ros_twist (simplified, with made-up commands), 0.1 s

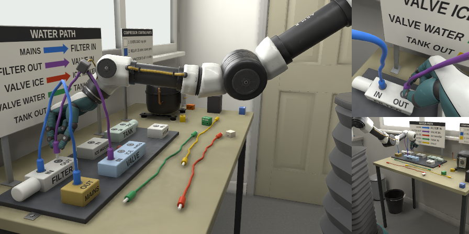R 684 -382 89, 23 41 -88, 87 -50 0, 1, tips 15 36 124, 16 59 125, 7 45 63, -10 43 56, -22 42 51. Base. Camera 547 388 353, -19 -95 -26, -98 20 0

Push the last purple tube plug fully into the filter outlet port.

twist: {linear: {x: -0.003, y: 0.009, z: -0.029}, angular: {x: -0.10, y: 0.02, z: 0.00}}
gripper: {position: 0.000}
thumb: {thumb_x: 0.000, thumb_y: 0.000, thumb_z: 0.000}
index: {index_x: 0.000, index_y: 0.000, index_z: 0.000}
middle: {middle_x: 0.000, middle_y: 0.000, middle_z: 0.000}
ring: {ring_x: 0.000, ring_y: 0.000, ring_z: 0.000}
little: {little_x: 0.000, little_y: 0.000, little_z: 0.000}
cmd_vel: {linear: {x: 0.000, y: 0.000}, angular: {z: 0.00}}
